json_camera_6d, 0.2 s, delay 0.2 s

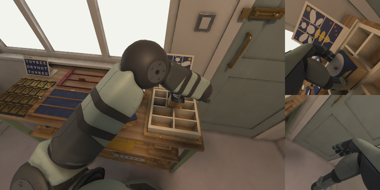R 485 164 346, 0 66 75, 44 -68 59, 81, tips 13 -10 103, 18 89 104, 3 90 105, -11 90 102. L 191 8 640, -12 60 79, -18 77 -61, 49, tips 13 -9 104, 19 -71 105, 5 -70 105, -9 -36 47. Base. Head 26 49. Camera 631, 0 -66 -75
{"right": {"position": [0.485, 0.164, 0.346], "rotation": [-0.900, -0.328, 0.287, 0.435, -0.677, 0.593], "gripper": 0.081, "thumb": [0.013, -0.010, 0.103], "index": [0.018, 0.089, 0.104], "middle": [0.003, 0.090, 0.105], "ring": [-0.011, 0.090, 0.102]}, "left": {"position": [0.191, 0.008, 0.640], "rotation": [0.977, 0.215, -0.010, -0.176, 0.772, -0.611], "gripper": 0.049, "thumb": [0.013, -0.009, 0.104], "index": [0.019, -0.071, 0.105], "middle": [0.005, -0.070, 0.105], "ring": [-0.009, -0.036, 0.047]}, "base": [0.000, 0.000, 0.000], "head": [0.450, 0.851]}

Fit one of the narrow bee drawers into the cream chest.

{"right": {"position": [0.485, 0.164, 0.346], "rotation": [-0.900, -0.327, 0.287, 0.435, -0.678, 0.592], "gripper": 0.081, "thumb": [0.013, -0.010, 0.103], "index": [0.018, 0.089, 0.104], "middle": [0.003, 0.090, 0.105], "ring": [-0.011, 0.090, 0.102]}, "left": {"position": [0.187, 0.009, 0.646], "rotation": [0.982, 0.179, -0.055, -0.172, 0.749, -0.640], "gripper": 0.034, "thumb": [0.014, -0.025, 0.103], "index": [0.019, -0.064, 0.105], "middle": [0.006, -0.062, 0.104], "ring": [-0.009, -0.036, 0.047]}, "base": [0.000, 0.000, 0.000], "head": [0.450, 0.850]}
